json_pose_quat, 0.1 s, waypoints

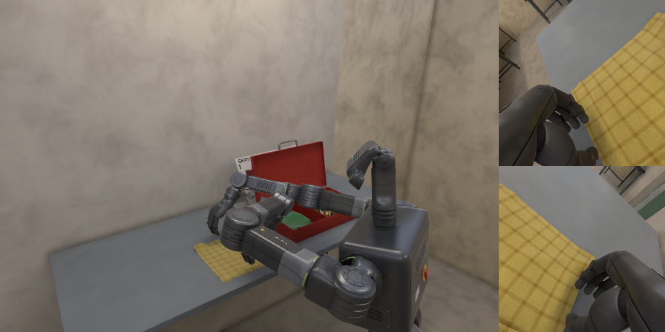R 682 -75 50, 0 0 -100, 30 95 0, 34, tips 15 23 124, 21 71 125, 4 72 125, -13 72 121, -27 74 109. L 468 1 52, 0 0 -100, -44 -90 0, 34, tips 15 -22 124, 21 -71 125, 4 -71 125, -12 -72 122, -27 -74 109. Base. Camera -134 865 782, 55 -76 -34, -82 -58 -1
{"right": {"position": [0.682, -0.075, 0.050], "rotation": [0.000, 0.154, 0.988, 0.000], "gripper": 0.034, "thumb": [0.015, 0.023, 0.124], "index": [0.021, 0.071, 0.125], "middle": [0.004, 0.072, 0.125], "ring": [-0.013, 0.072, 0.121], "little": [-0.027, 0.074, 0.109]}, "left": {"position": [0.468, 0.001, 0.052], "rotation": [0.001, -0.974, 0.227, -0.001], "gripper": 0.034, "thumb": [0.015, -0.022, 0.124], "index": [0.021, -0.071, 0.125], "middle": [0.004, -0.071, 0.125], "ring": [-0.012, -0.072, 0.122], "little": [-0.027, -0.074, 0.109]}, "base": [0.000, 0.000, 0.000]}

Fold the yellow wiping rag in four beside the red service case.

{"right": {"position": [0.681, -0.073, 0.040], "rotation": [0.000, 0.162, 0.987, 0.000], "gripper": 0.035, "thumb": [0.015, 0.022, 0.125], "middle": [0.004, 0.071, 0.125]}, "left": {"position": [0.471, 0.002, 0.042], "gripper": 0.035, "thumb": [0.015, -0.021, 0.124], "middle": [0.004, -0.072, 0.125], "little": [-0.028, -0.073, 0.109]}}
